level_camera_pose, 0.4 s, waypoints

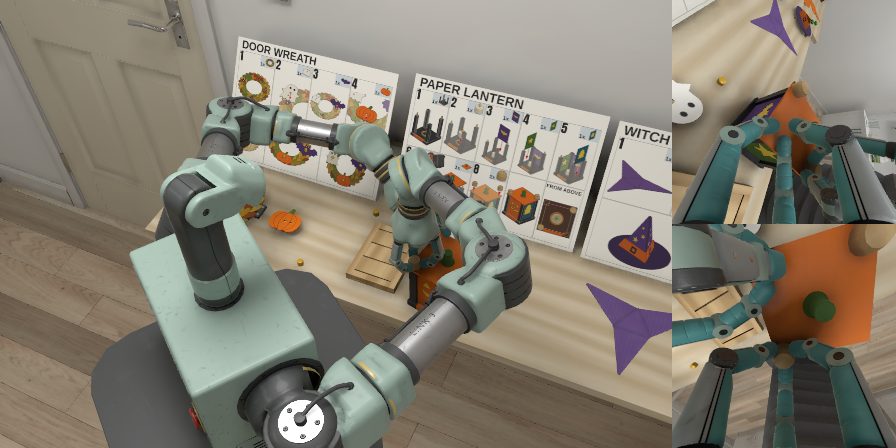R 57 1171 946, 0 100 0, 11 0 -99, 18, tips 0 -17 145, 15 6 144, -14 11 145. L 115 1170 1013, 59 52 -61, 37 -85 -37, 13, tips 0 15 147, 12 -7 147, -13 -7 147. Base. Camera 1312, -6 74 67, 100 8 0
R514793486500600500511500401018t500500500i500500500m500500500 L529793503559552439537415463013t500500500i500500500m500500500 B500500500

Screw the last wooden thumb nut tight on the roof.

R514793486500600500421500438003t500522487i470490480m526478478 L528794503560553440537415462024i505492503m497490502
